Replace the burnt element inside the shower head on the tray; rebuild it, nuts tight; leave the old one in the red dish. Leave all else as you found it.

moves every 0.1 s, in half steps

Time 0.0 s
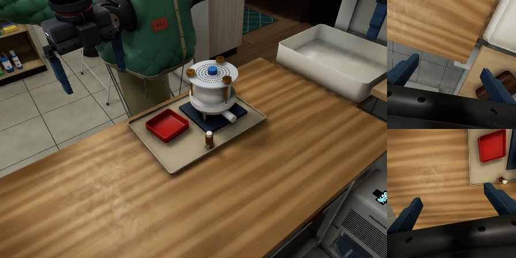C544 R450581376500600500575500566110e332537422 L606575403500600500575500566110e613539529

R499496503500500500460 L499498503
R501498506500514500460
R507500512500536500460
R513500518500562500461 L500496504
R518502522500582500500
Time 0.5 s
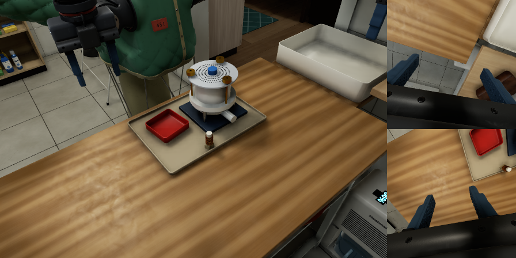C544 R452582378500600500592500539052e334533424 L606575403500600500575500566110e613539529

R521504527498592501500
R527506533500596500500e542424531
R532508537500596500500e550418533
R535510542500596500500e558416535
R537512546500594500500e564416536
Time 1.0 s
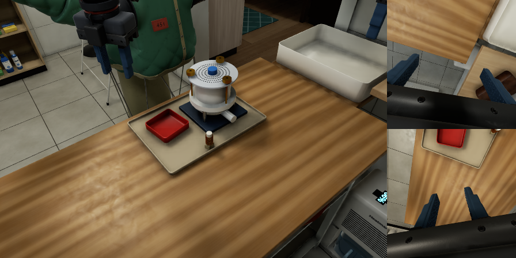C544 R460585387499600500589501454046e343514435 L606574403500600500575500566110e613539529

R539512544499594498500e570416539
R539510544499592498500e568430531
R537510546500592500500e548470499
R535512542500590500500e535496477
R535514539499590498500e536496474
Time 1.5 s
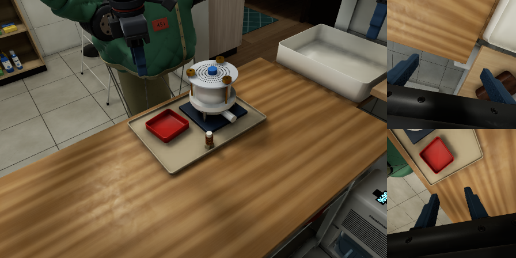C544 R470589398500600500525500403046e354500442 L606575403500600500575500566110e613539529

R538514543499592498500e536498471
R538512547500592500500e535500469
R537512546500592500500e538500470
R538510543500592500500e543496474
R538514543502592499500e540502466
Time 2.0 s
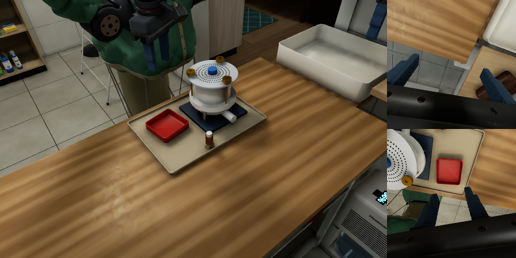C544 R480593409499600500445500417046e362499438 L606575404500600500575500566110e613539529

R538514543501590497500e541502468
R536514544499590498500e541506464
R537514546500592500500e546500468
R535514542500592500500e546506463
R536512541500592500500e543514455
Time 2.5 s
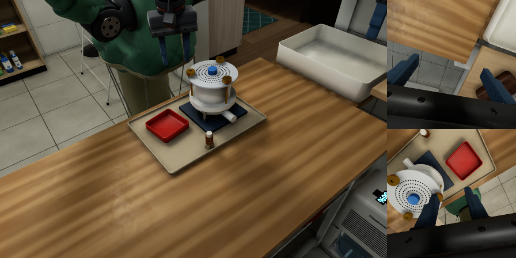C544 R489598419500600500401500484046e370499432 L606574403500600500575500566110e613539529

R535514539500590500500e544512461
R532514537500592500500e543514460
R527512533500590500500e535524453
R522510529501592497500e528536446
R519510524501596497500e528532453
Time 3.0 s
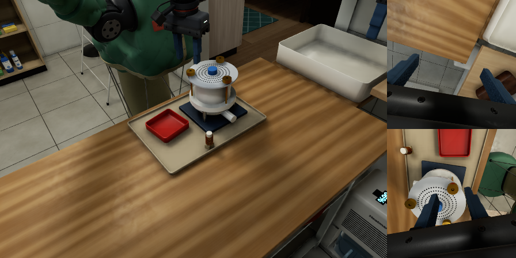C544 R497601427500600500422500562046e377504422 L606575403500600500575500566110e613539529

R513508518500584500500e531506479
R508506514500566500500e535480507
R505502509500540500500e527480510
R501498506500516500500e519494500
hold
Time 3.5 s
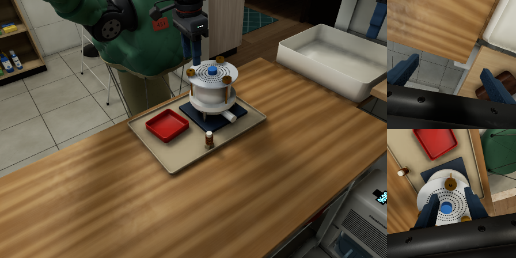C544 R498603429500600500453500588046e380502423 L607574404500600500575500566110e613539529

hold
hold
hold
hold
R501494506
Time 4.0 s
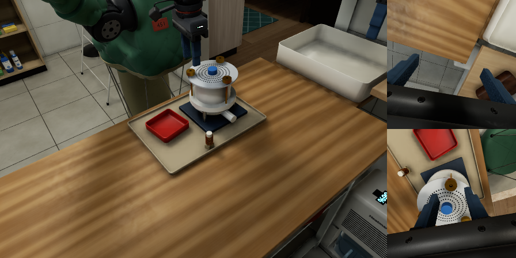C544 R498603429500600500453500588046e380502423 L606575403500600500575500566110e613539529

R501494506
hold
hold
R493514500
R489530497
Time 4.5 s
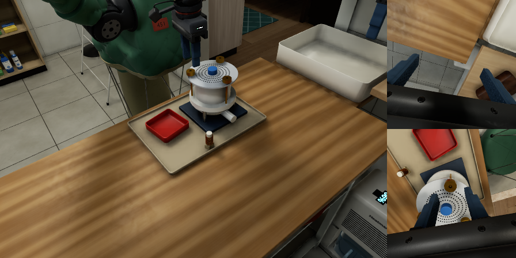C544 R498605429500600500453500588046e380502423 L606574403500600500575500566110e613539529

R492540498
R498536501e526512477
R500530504
R499520503
R499508503
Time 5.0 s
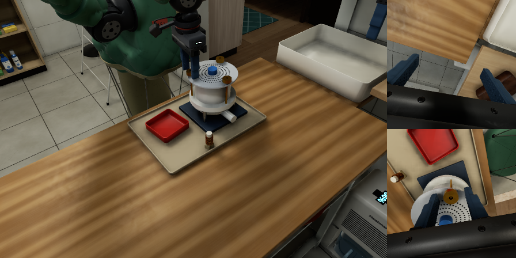C544 R497613428500600500453500588046e383504420 L606575403500600500575500566110e613539529

hold
hold
hold
R501498502500500500467
hold
hold
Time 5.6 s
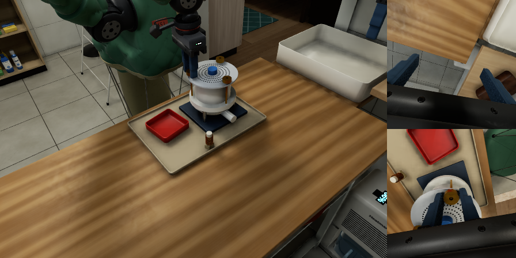C544 R497614428500600500453500588026e383504420 L606575403500600500575500566110e613539529

R500496504
hold
hold
R499496505500492500500
R500496504500454500500
R500496504500410500500e495556445
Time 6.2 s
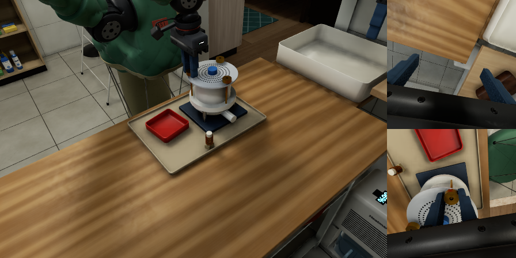C544 R497614428500600500436500577025e382505418 L606575403500600500575500566110e613539529

R500496504500390500500
R500496504500382500500e493568439
R500496504502384499500
R500496504502386499500e500562449
R500496504500386500500
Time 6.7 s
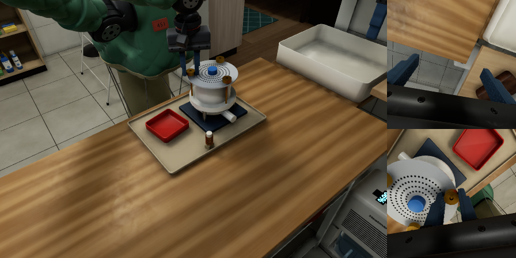C544 R497614428500600500401500483025e379521405 L606574403500600500575500566110e613539529

R500496504500384500500e503554458
R500496504500382500500
R500496504502386499500e504550465
R500496504502384499500
R499496505500384500500e507546470
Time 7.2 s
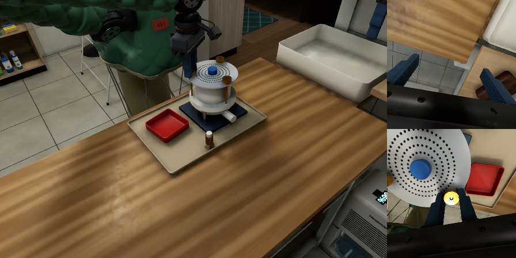C544 R497613428500600500467500406025e378532398 L606574403500600500575500566110e613539529

R500496504500386500500
R500496504500386500500e508544474
R500496504500384500500
R500496504501382502500e508540474
R500496504501382502500
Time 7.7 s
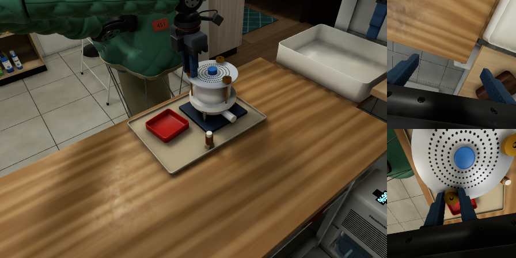C544 R497613428500600499565500424025e378542393 L606574403500600500575500566110e613539529

R500496504503384501500e508536479
R500496504503386501500
R499496505500384500500e509536480
R500496504500386500500
R500496504500386500500e509532483
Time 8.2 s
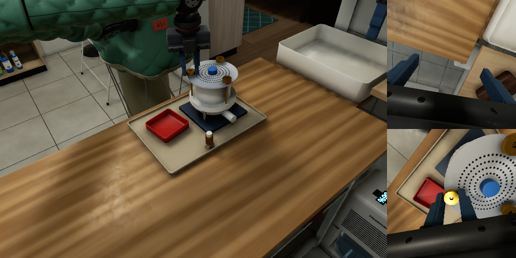C544 R497613428500600500598500518025e378549389 L606575403500600500575500566110e613539529

R500496504500384500500
R500496504501386502500e511532484
R500496504501384502500
R500496504500390500500e510530485
R500496504500430500500
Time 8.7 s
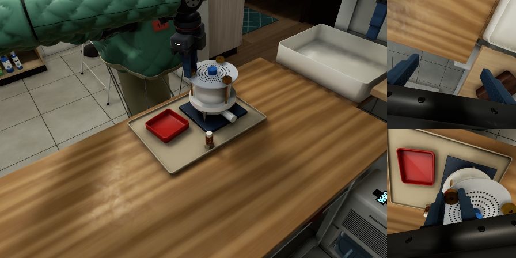C544 R497613428500600500539500592025e379556386 L606574403500600500575500566110e613539529

R500496504500472500500
hold
hold
R500496504500502500512
hold
hold
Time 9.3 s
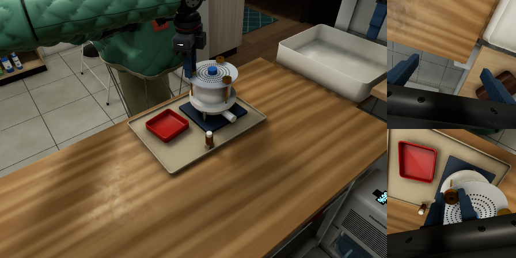C544 R497613428500600500534500594026e379556386 L606575403500600500575500566110e613539529

hold
R499498503500508500500
R499498503500546500500e504498500
R499498503500590500500
R499496503500610500500e506482506
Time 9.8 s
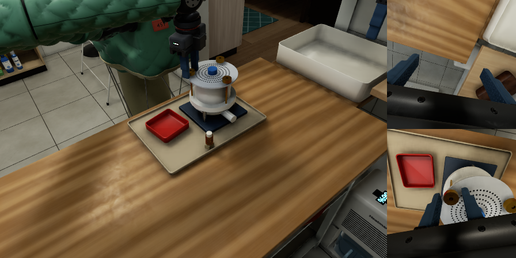C544 R497613429500600500562500579037e379554387 L606575403500600500575500566110e613539529

R499496503500616500500
R499498503500614500500e506484506
R500498504500616500500
R501498502500616500500e507480508
R501494502500616500500
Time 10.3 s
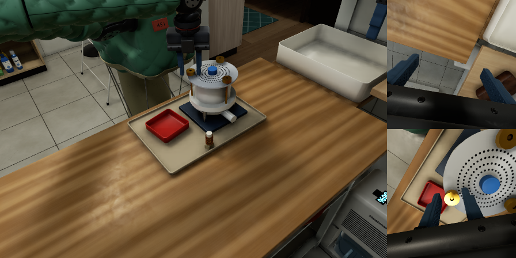C544 R497613429500600500599500485037e378548389 L606575403500600500575500566110e613539529

R499496503500614500500e505478509
R500496504500616500500
R500498504500616500500e508476509
R502496503498616501500
R499496503498614501500e509474511
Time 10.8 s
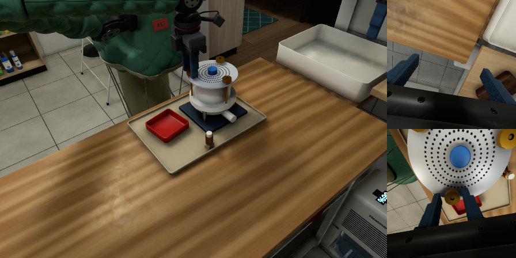C544 R497613429500600500537500407037e378540393 L606574403500600500575500566110e613539529

R499496503500616500500
R499498503500616500500e506472513
R499496503500618500500
R501496502498616501500e513464518
R501496502498614501500
